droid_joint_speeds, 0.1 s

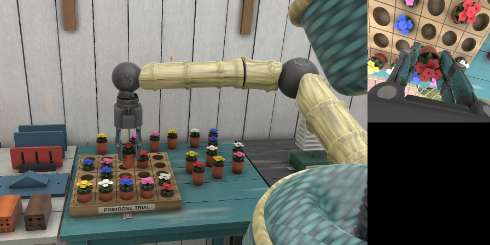R joints 110 31 76 92 107 87 -96, 787 -72 992, -1 -1 -100, -43 -90 1, 38. Torso joints 544. Base. Camera -78 382 1475, 74 -56 -37, -59 -81 5

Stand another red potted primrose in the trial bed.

[-0.09, -0.46, 0.02, -0.60, 0.04, 0.02, -0.14, 0.68, 0.000, 0.000, 0.000, 0.00]
